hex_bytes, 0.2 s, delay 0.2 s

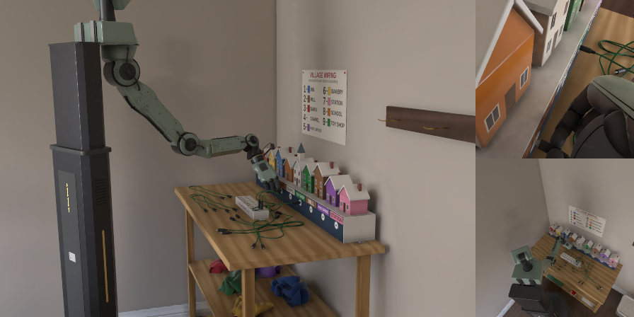R 169 571 2384, 29 92 25, 28 17 -94, 0, tips 22 43 129, 25 66 132, 8 54 75, -13 52 67. Base. Camera 613, 0 17 99, 100 2 0

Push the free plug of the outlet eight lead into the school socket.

8497FE80E800800800FFF800800800800800800800800800800800800800800800
